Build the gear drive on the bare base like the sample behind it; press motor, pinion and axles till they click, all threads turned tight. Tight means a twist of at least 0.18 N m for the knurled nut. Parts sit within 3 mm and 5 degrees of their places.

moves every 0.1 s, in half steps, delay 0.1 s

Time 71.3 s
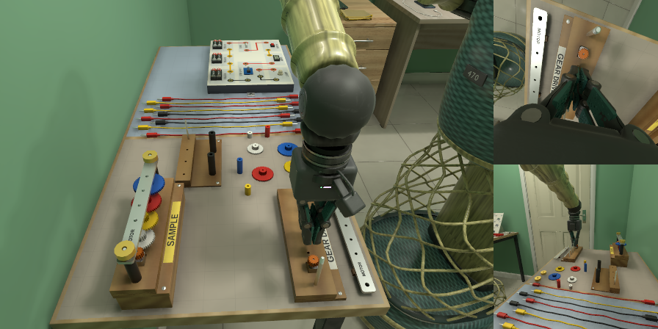C540 R528608337500600500400500495002e526516452

R500512500
R500518500
R500524500
hold
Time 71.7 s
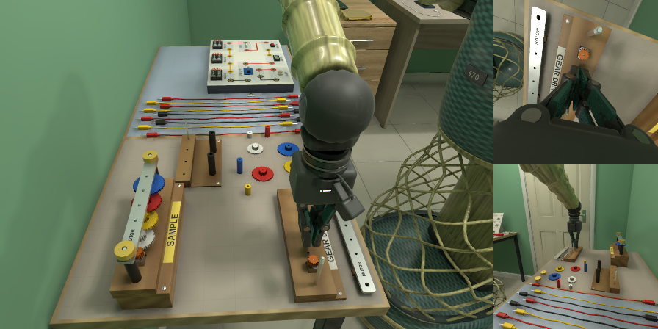C540 R528609337500600501400500495003e527516451

R500518500
hold
hold
R499510502
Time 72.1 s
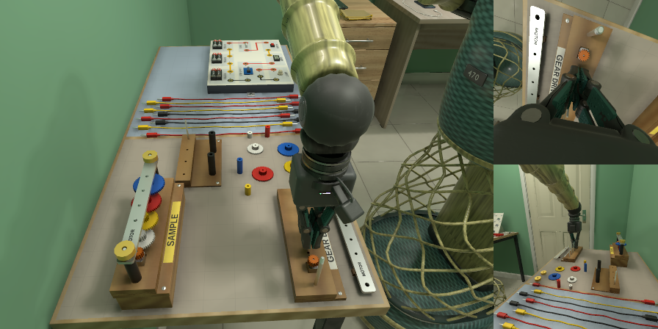C540 R528610336500600501400500495002e527516451

R499506502
R500500500e498504506
R500496500e498504506
hold
hold
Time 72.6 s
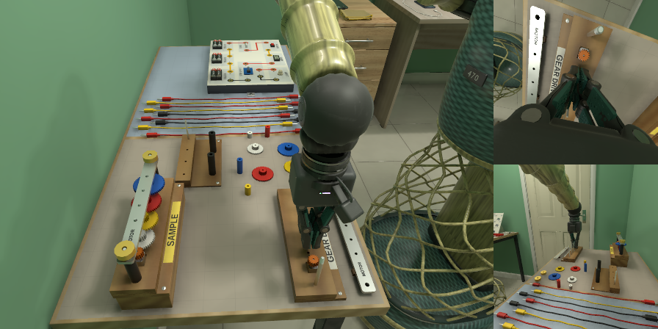C540 R528610336500600500400500495002e526517452

R500500500
hold
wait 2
R500500500500500500510
hold
